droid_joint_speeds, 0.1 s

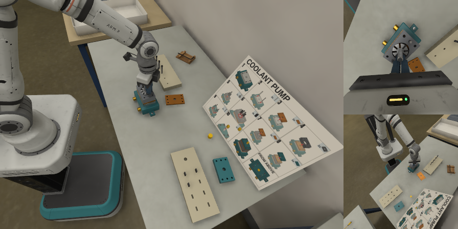R joints -21 21 113 0 46 45, 502 168 102, 0 0 -100, 41 91 0, 3. Torso joints 485. Base. Camera 526 -362 693, 9 56 -83, 100 -8 5

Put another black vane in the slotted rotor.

[0.00, 0.00, 0.01, 0.00, -0.01, 0.00, 0.84, 0.000, 0.000, 0.000, 0.00]
